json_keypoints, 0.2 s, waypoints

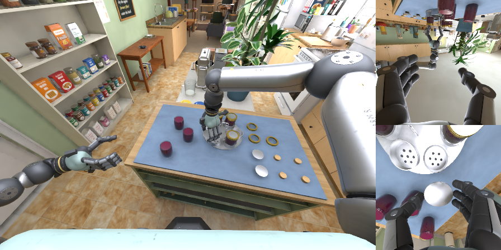R 550 -103 1016, -2 -2 -100, -87 -48 3, 59, tips 0 -38 145, 23 37 147, 0 38 147, -23 36 147. L 395 299 1115, 44 -90 -2, 90 44 1, 83, tips 0 52 145, 23 -49 147, 0 -49 147, -23 -49 147. Base. Camera 133 3 1544, 67 1 -74, 1 -100 0
{"right": {"points": [553.5, -100.3, 1135.8, 584.9, -83.8, 1014.7, 516.1, -121.9, 1017.2], "thumb": [0.0, -38.3, 144.7], "index": [23.0, 36.5, 146.8], "middle": [0.0, 38.0, 146.8], "ring": [-23.0, 36.2, 146.7]}, "left": {"points": [342.6, 406.5, 1117.3, 441.3, 321.1, 1115.5, 348.6, 276.1, 1114.7], "thumb": [0.0, 51.5, 144.9], "index": [23.0, -49.4, 146.9], "middle": [0.0, -49.3, 146.9], "ring": [-23.0, -49.3, 146.9]}, "base": [0.0, 0.0, 0.000]}

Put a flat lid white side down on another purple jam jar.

{"right": {"points": [562.6, -45.7, 1134.5, 592.9, -28.5, 1013.6, 528.8, -68.4, 1015.5], "thumb": [0.0, -36.9, 144.6], "index": [23.0, 36.8, 146.7], "middle": [0.0, 36.2, 146.7], "ring": [-23.0, 36.4, 146.6]}, "left": {"points": [342.4, 406.5, 1117.4, 441.3, 321.0, 1115.6, 348.1, 275.9, 1114.7], "thumb": [0.0, 51.3, 144.9], "index": [23.0, -49.5, 146.8], "middle": [0.0, -49.0, 146.8], "ring": [-23.0, -49.4, 146.9]}, "base": [-0.1, -0.1, 0.000]}
